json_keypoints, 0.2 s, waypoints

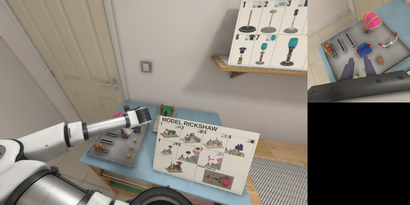R 605 227 133, 26 54 -80, 91 -42 1, 27. Base. Head 9 38. Camera 255 13 626, 78 12 -62, 16 -99 0
{"arm": {"points": [574.6, 162.7, 229.7, 584.0, 237.3, 133.2, 626.9, 217.3, 133.5]}, "base": [0.0, 0.0, 0.000], "head": [0.156, 0.663]}

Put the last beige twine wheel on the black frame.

{"arm": {"points": [544.8, 188.1, 214.6, 541.4, 264.9, 119.5, 587.0, 252.5, 119.6]}, "base": [-0.1, -0.1, 0.000]}
